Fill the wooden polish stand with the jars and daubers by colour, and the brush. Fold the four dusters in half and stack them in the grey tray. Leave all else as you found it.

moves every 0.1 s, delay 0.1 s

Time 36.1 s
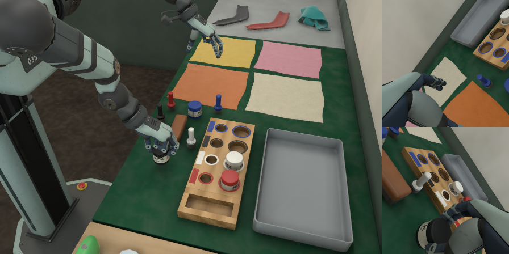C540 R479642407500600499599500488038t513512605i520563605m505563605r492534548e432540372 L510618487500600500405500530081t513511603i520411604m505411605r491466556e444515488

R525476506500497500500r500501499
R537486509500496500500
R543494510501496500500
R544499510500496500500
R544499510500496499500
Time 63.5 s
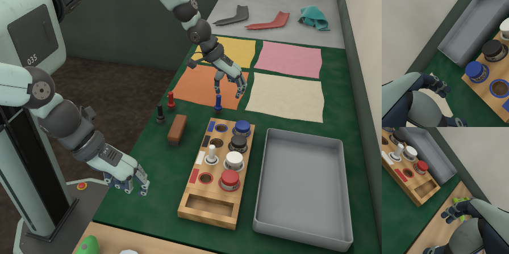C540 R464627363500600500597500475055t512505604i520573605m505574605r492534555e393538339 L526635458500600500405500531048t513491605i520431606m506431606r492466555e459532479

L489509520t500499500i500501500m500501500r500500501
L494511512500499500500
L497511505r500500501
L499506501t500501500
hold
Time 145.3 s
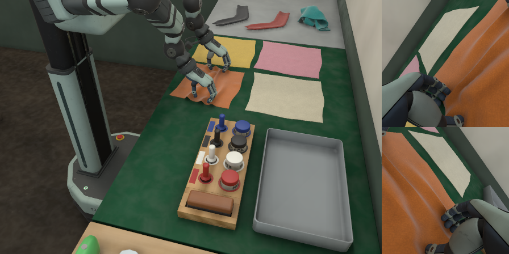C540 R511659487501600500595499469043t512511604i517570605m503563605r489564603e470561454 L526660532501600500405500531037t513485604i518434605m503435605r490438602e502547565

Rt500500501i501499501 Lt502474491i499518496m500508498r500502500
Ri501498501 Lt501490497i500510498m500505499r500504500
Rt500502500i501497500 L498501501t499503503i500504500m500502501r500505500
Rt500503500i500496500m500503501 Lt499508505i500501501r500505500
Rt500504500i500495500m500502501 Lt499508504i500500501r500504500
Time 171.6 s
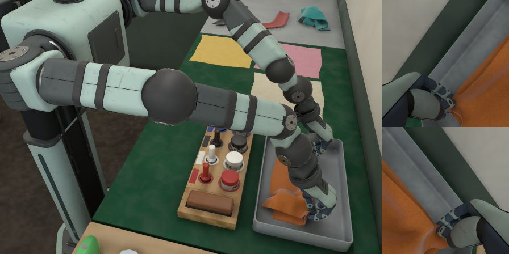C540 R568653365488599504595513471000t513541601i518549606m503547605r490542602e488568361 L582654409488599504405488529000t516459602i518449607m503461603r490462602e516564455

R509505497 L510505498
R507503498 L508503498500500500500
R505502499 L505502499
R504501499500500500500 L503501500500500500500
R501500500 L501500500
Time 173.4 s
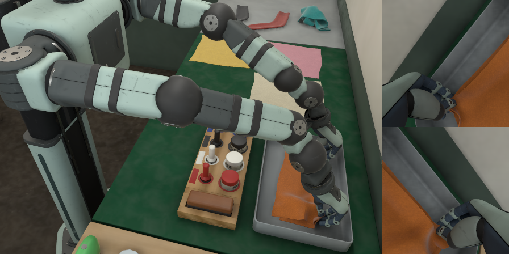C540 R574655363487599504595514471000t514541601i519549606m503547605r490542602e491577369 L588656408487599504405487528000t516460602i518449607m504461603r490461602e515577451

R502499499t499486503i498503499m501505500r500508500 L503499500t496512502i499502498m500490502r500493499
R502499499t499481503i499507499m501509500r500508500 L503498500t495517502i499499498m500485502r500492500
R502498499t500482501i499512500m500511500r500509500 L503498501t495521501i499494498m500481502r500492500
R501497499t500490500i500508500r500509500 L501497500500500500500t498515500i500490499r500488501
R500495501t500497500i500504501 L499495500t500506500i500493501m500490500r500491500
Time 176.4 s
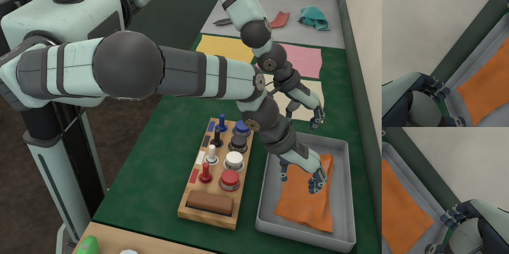C540 R557630368504600498596496471044t512511605i517567606m503568605r489568602e477548349 L570630413504600499404504528043t512488604i517432606m503432605r490432602e510538463

hold
R500500501 L500500500
L500500499
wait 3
B500502500
L499499501 B499509500
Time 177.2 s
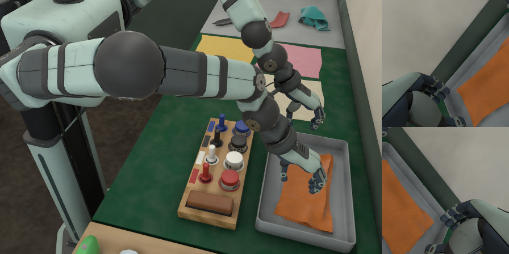C540 R557630368504600498596496471044t512511605i517567606m503568605r489568602e477548349 L571631413504600499404504528043t512488604i517432606m503432605r490432602e510538463

B498518500
B497529500
B496538500
B495546500
B494553500
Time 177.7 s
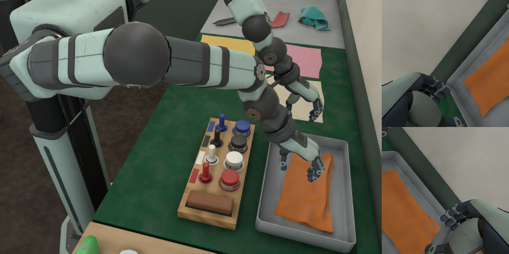C540 R559630379504600499596496471044t512511605i517567606m503568605r489568602e479548361 L573631423504600500404504528043t512488604i517432606m503432605r490432602e512538474

B494559500
B493563499
B493567499
B493568500
B493568500
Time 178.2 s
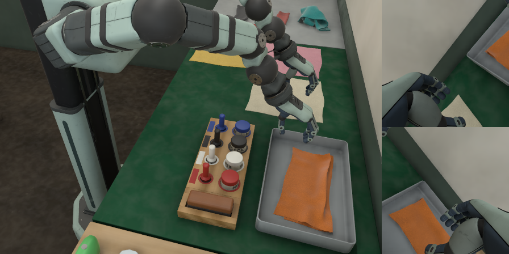C540 R565630410504600498596496471044t512511605i517567606m503568605r489568602e485548392 L579631455504600499404504528043t512488604i517432606m503432605r490432602e518538505

B492568500
B492565500
B493561500
B494556500
B495549500
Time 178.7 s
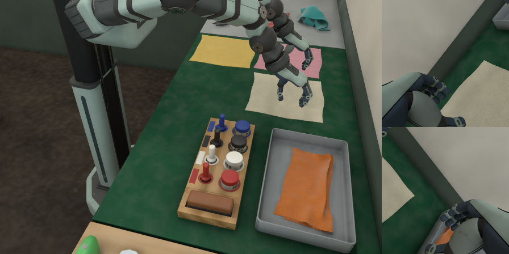C540 R572630445504600498596496471044t512511605i517567606m503568605r489568602e492548426 L586630490504600499404504528043t512488604i517432606m503432605r490432602e525538540

B496541500
B497532500
B497523500
B498514500
hold
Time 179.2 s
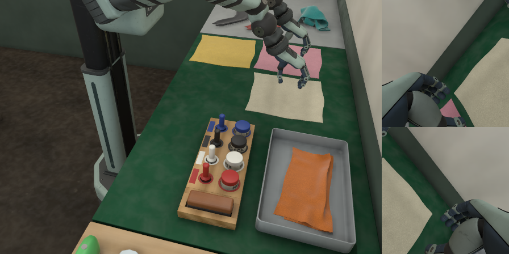C540 R576630465504600498596496471044t512511605i517567606m503568605r489568602e496548446 L590631510504600499404504528043t512488604i517432606m503432605r490432602e529538560

hold
hold
hold
hold
hold
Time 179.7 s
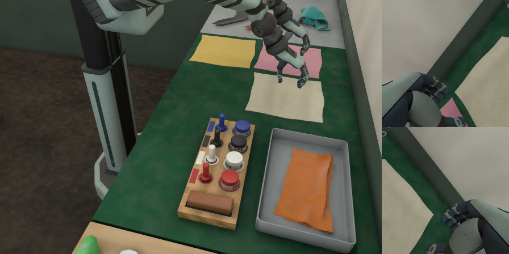C540 R576630466504600499596496471044t512511605i517567606m503568605r489568602e496548448 L590631510504600499404504528043t512488604i517432606m503432605r490432602e529538561

hold
hold
hold
R499501501t500498500i500503500m500502500r500502500 L499501501t500503500i500498500m500498500r500498500
R499503501t500494500i500506500m500506500r500506500 L499503502t500506500i500495500m500495500r500494500
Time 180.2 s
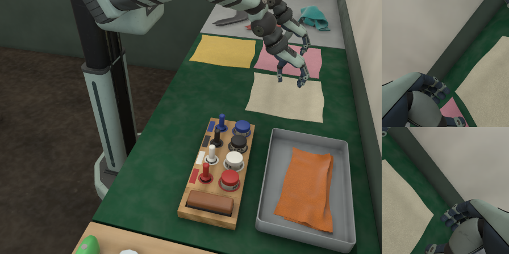C540 R576630466504600498596496471044t512511605i517567606m503568605r489568602e496548448 L590630511504600499404504528043t512488604i517432606m503432605r490432602e529538561

R499505501t500492500i500508500m500508500r500508500 L499505502t500508500i500492500m500492500r500492500
R499507501 L500507502m500494500
R499509501500500501500 L500509502500500501500
R499511500 L500511502
R500513501501499501500 L500513502500500501500
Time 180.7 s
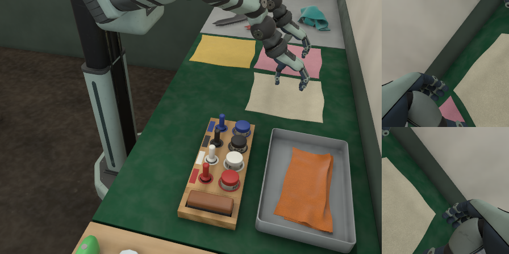C540 R576633466504600498596496471059t512503605i517575606m503575605r489576602e497550448 L590634511503600499404504528059t512496604i518424606m503425605r490424602e530540561

R500514501 L500515502
R499516501500500501500 L500517503500500501500
R499518501500500501500 L500519503
R500520501 L501520503501500501500
R500521500501500501500 L500521503
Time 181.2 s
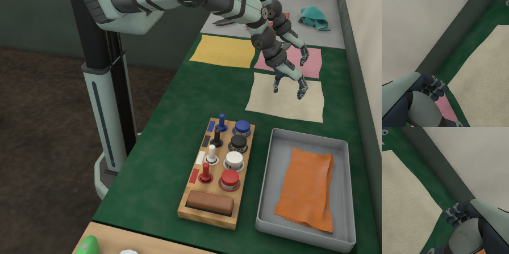C540 R576642466502600499596498471060t512503605i517575606m503576605r489576602e500555449 L591642512502600499404502528059t512496604i518424606m503425605r490424602e533546560

R499520500 L500520502500500501500
R499518501500500501500 L500519502
R499516501 L500517502
R499515501 L499515502
R499512500 L499513501
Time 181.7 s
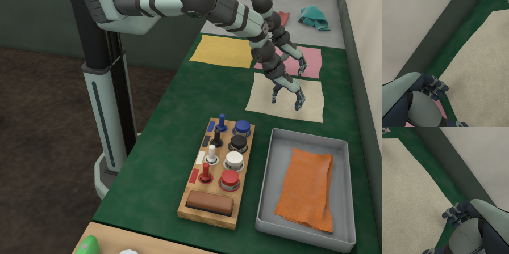C540 R577653466500600500596500472060t512503605i517575606m503576605r489576602e503562450 L591654513500600500404500528059t512496604i518424606m503425605r490424602e536555558

R498511500 L498512500
R499509500 L499509500
R499507501 L499507501
R499505501 L499505501
R499503501 L499504501
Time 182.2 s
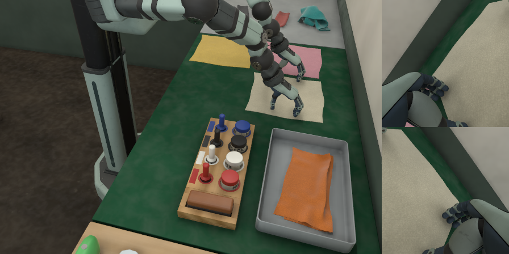C540 R577658466500600500596500471060t512503605i517575606m503576605r489576602e503565451 L591659513500600500404500528059t512496604i518424606m503425605r490424602e536559557

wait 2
Lt501500500
hold
Lm500499500
R500500501
Lm500498501
hold
Lt501500501i500500499
Rm501500500
hold
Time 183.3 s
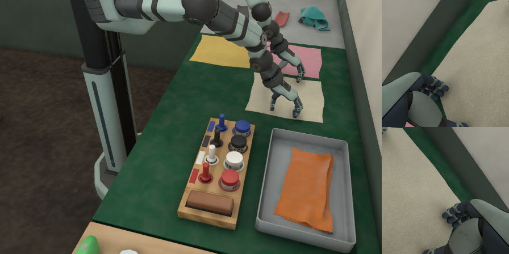C540 R577659466500600500596500471060t512503605i517575606m503576605r489576602e504566451 L592660513501600500404501528060t512497604i518425605m503425605r490424602e537559557

R499501501
R499502501 Li500500501
Lm500497501
R499502501m500500501
Rt500502500m500498501r500499500 Lt501502499i500502500m500499500r500502500
Rt501505500i500499500r500496500 Lt500501500i500499500
Rt501517500i500492500m500495500r500494500 Lt501487500i500508500m500505499r500505500
Rt502527497i500485499m500492499 Lt502469496i500517499m500510499r500506500
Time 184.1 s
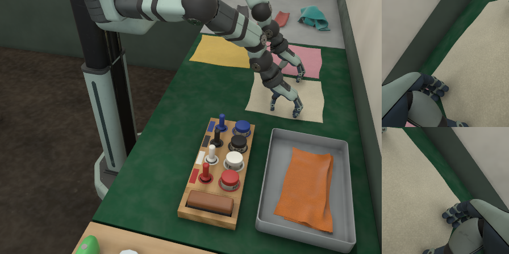C540 R577659466501600500596499471058t512504604i517575606m503575605r489575602e504566451 L592660513501600500404501528059t512497605i517425605m504425605r490425602e537559557

Rm500491499r500495500 Lt503462493i500521498m500513499
R500503500t501516497m500491499r500494500 Lt503468493m500511499r500505500
Ri500493499m500491500r500492500 Lt502483494i500512497m500513498r500507500
Rt499498501r500490500 Lt499501500i500508498m500510499r500509500
Rt499496501i500498500r500491500 Lt499507503i500505500m500507500r500509500
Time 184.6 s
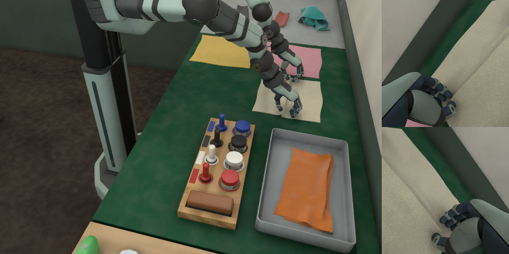C540 R578659466500600500596500471022t514528602i517561605m503564604r489566602e504566451 L592660513501600500404501528008t515463599i518444604m504439604r490433602e537560557

Rt499492502i500502501m500499501r500498500 Lt499512504i500498501m500498501r500502500
Rt500486502i500508501m500505501r500508500 Lt499520504i500488502m500488502r500493500
Rt500482501i500512500m500508500r500512500 Lt499524503i500482501m500483501r500487500
Rt500484501i500511500m500508500r500512500 Lt499521502i500481501m500484501
Rt500485500i500509500m500508500 Lt499518501i500483501m500486501
